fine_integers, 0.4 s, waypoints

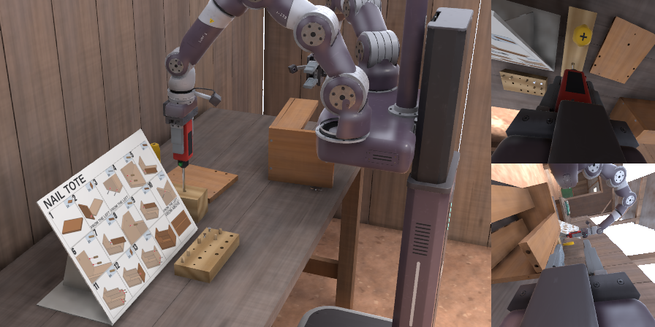R 296 -317 1001, -6 100 -1, 0 1 100, 40. L 469 241 967, 2 0 -100, 4 -100 0, 46. Base. Camera -274 1684 1663, 33 -84 -42, -93 -37 0
29622,-31700,100112,653,-21999,-21849,3997,46882,24067,96668,31376,579,301,4613,0,0,0

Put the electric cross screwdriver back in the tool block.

29619,-31706,100113,643,-21993,-21846,3997,46852,24046,96299,31378,580,321,3610,-16,1,1
